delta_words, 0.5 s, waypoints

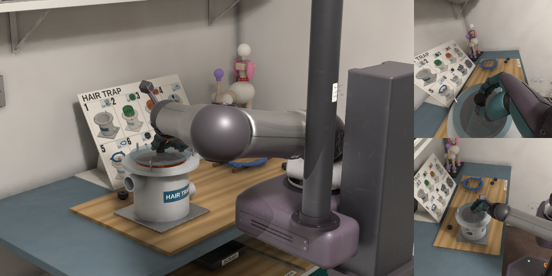R -115 480 1513, -49 69 54, 69 -7 72, 22, tips 15 27 125, 23 67 125, 6 62 125, -10 43 56, -22 42 51. Base. Camera 685, 0 29 96, 100 0 0

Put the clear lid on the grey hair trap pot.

R down 13 tipaway 0 close 15t502512497i500495499m500492496r500499500l501499501 B500500500
